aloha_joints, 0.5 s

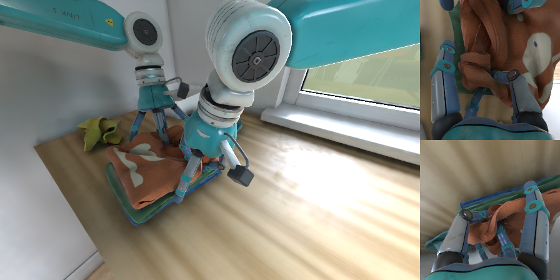R joints 77 26 -86 107 60 -66 34, 382 23 59, 19 26 -95, 34 89 31, 5, tips 0 -10 121, 75 0 122, 0 8 119, -75 0 122. L joints 79 34 -84 75 -76 77 -115, 466 109 60, -27 -13 -95, -93 -20 29, 4, tips 0 10 121, 77 0 122, 0 -7 119, -78 0 121. Torso joints 402. Base. Head 0 35. Camera 165 0 270, 82 0 -57, 0 -100 0
[1.375, 0.589, -1.470, 1.305, -1.320, 1.339, -2.006, 0.03, 0.000, 0.010, 0.121, 0.077, 0.000, 0.122, 0.000, -0.007, 0.119, -0.078, 0.000, 0.121, 1.350, 0.450, -1.493, 1.868, 1.050, -1.156, 0.589, 0.04, 0.000, -0.010, 0.121, 0.075, 0.000, 0.122, 0.000, 0.008, 0.119, -0.075, 0.000, 0.122, 0.402, 0.000, 0.000, 0.000, 0.002, 0.612]

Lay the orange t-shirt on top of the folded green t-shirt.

[1.368, 0.567, -1.475, 1.262, -1.310, 1.355, -2.027, 0.00, 0.000, -0.008, 0.109, 0.077, 0.000, 0.121, 0.000, 0.015, 0.103, -0.076, 0.000, 0.122, 1.338, 0.458, -1.486, 1.856, 1.068, -1.134, 0.567, 0.00, 0.000, 0.006, 0.110, 0.076, 0.000, 0.122, 0.000, -0.013, 0.104, -0.076, 0.000, 0.121, 0.401, 0.000, 0.000, 0.000, 0.002, 0.614]
